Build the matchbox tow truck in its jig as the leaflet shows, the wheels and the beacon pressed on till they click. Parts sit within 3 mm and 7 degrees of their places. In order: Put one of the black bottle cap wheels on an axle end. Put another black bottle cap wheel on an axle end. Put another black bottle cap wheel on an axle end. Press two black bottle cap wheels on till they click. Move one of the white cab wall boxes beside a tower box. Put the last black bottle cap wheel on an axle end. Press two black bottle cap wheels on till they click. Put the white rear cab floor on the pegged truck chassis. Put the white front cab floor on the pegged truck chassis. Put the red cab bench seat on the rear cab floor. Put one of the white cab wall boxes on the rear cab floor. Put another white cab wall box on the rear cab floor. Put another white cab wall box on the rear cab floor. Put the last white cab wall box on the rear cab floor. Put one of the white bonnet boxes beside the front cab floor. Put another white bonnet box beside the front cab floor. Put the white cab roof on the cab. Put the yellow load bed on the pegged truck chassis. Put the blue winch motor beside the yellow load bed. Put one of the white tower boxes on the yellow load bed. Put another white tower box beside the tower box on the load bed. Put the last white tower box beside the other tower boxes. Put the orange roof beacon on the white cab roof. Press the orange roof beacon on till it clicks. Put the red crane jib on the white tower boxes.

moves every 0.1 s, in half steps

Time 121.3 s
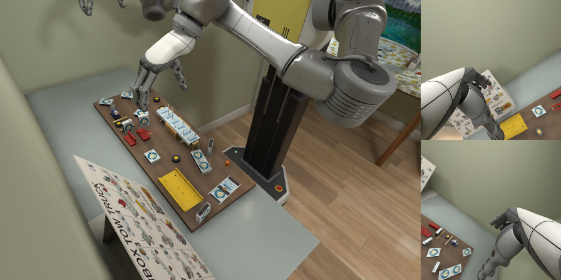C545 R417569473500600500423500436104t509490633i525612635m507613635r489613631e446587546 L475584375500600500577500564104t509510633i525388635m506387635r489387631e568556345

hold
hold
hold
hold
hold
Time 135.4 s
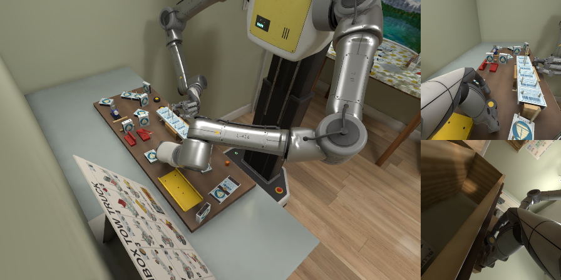C545 R476658448425499434566497425013t516531622i518571624m507548568r489547560e464606560 L480661392516587548595501467024t515477622i517421624m507453581r489456571e580593351

R495500497t500507498 L502528501500500500500
R498498496t500507498 L502514501
R496498495t500507499
R495498494t500507499 L503502500
R493498495t500507498
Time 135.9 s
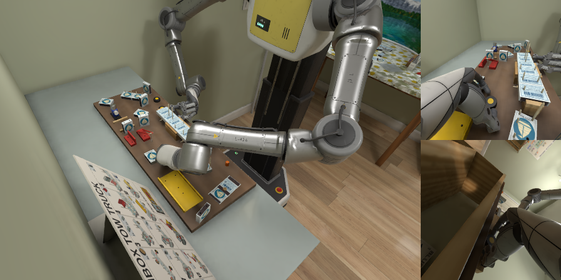C545 R474658446425499434566497425013t516530622i518571624m507548568r489547560e463606559 L480664392516587548595501467023t515477622i517421624m507453581r489456571e579595352

R497498498t500508498
Rt500508498 Lt500501501
Rt500507498
Rt500507498
Rt500506499i501494498 Lt500499501i500502500
Rt500502500i500498500 Lt501495501i500505500
Rt500499500i500501500 L503504500i500505500
Lt501495500i501505500
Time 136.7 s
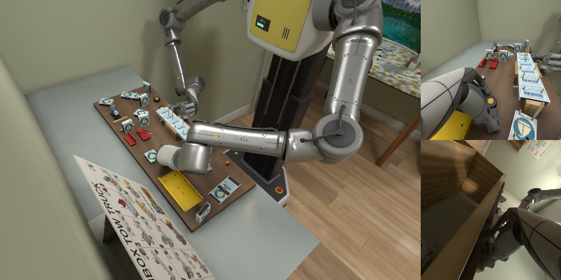C545 R474658446425499434566497425014t516530622i517572624m507548568r489547560e463605559 L480664392516587547595501467020t515476622i517425624m507453580r489456571e579595352

R500498500t500499500 Lt501495500i501505500
R500498500t500499500i500501500 L500504500t501495500i501505500
Rt500497500i500503500 Li500505500
Rt499493500i499507500m500499504r500499503 Li500505500
R502496501t499495500i499505500m500499507r500497506 Lt500498500i500502499
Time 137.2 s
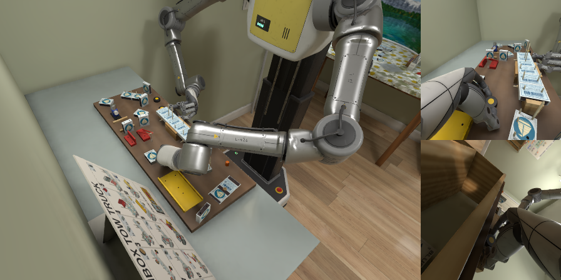C545 R474658446425499434566497425020t516526622i517576624m507548569r489546560e463605559 L480664392516587547595501467016t516474622i518431624m507453580r489456571e579595352

R503484502m500498508r500497508 Lt500495499i500504497m500500498r500500498
R503470507501502498500i500500499m500500507r500498507 Lt500492499i501507497m500500496r500500497
R495454521507506490500m500500505r500500505 Lt500492499r500500497
R481444540515510479500r500500503 L502498501t500492499m500500497r500500497
R462454561522516469500m500500502 L502484504496504502500t500492499m500500497r500500497
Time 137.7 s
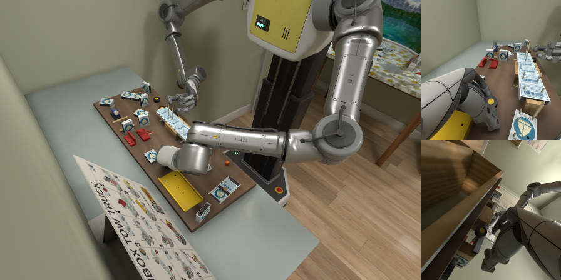C545 R472649451423509437563497422023t515523622i517578623m507547579r489544570e462598567 L480664392516587548595501467014t516473621i518432623m507453576r489456568e579595352

R445474574525518464500e483410562 L504464508490508503500t500491499i501506498m500500497r500500497
R436494580525520461500e483404552 L507450515474514506500t500494499i501504498m500500497r500500497
R434508576523520460500 L514446522460522508500t500495499m500500497r500499497
R442518564519518462500 L518448527453526511500t500495499m500500497r500499497
R450524553516516467500 L521454532452528512500t500494499i501506498m500500497
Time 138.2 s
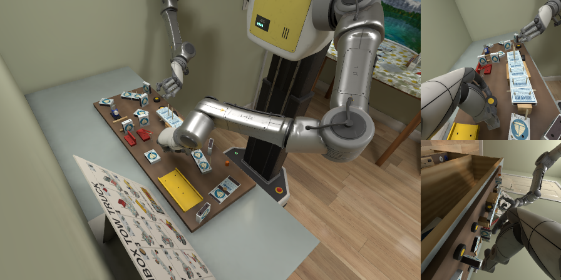C545 R455650471424549457547496412023t515523622i517578623m507547580r489543571e459575581 L482653395515597520589495454014t516473622i518431623m507453571r489456563e579585347

R465528536513512475500 L525460537452528512500t500493499i501507498m500499497r500499498
R479526522509508484500 L527466541454526514500t500492498
R492516511 L530470544454526516500t500492498m500499498r499499499
R499504504501502498500 L535474544456528518500t500492498m500499499r499499499
L535480547456528520500t500493498i501508497
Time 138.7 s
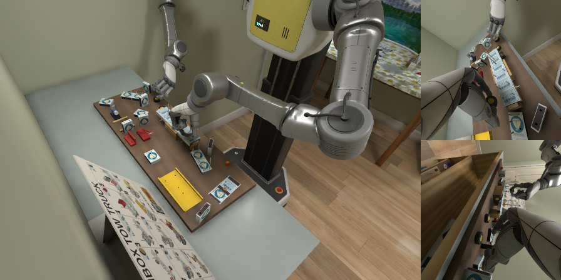C545 R450656477429561465541495409023t515523622i517578623m507547580r489543571e459571583 L489644404500597475576483438014t516472622i518431624m507452568r489454561e576582347

L535486547456526520500t500493499
L538494547455526522500t500493499
L537502548457526523500t500493499
L536510545458526524500t500492498
L536520543459526527500e489544529
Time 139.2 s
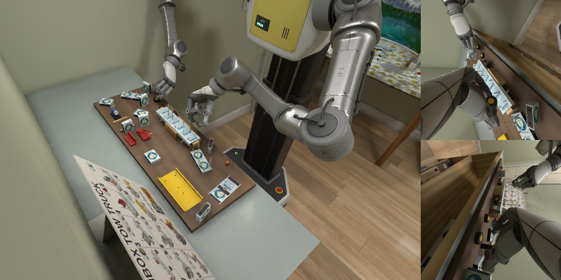C545 R450656477429561465541495409023t515523622i517578623m507547580r489543571e459571582 L497642415471577443565472429015t516472622i518432624m507451568r488454560e573592353

L531534536458528529500e498548530
L524546529460526528500t500492498i501507497e506550529
L512556514471520521500t500492498
L503562502482514514500t500492498
L498552496491506509500t500492498
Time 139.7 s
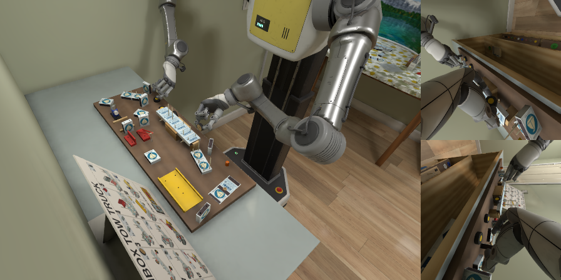C545 R450656477429561465541495409023t515523622i517578623m507547580r489543571e459571583 L500654421445548432558464427014t516472622i518432624m507451568r488454560e575603359

L498538496t500493498
L500518497500502500500t500494499i501506498
Lt500496500i501504499
Lt499497500i500503499m500501502r500500502
Lt499497499m500501503r501501503
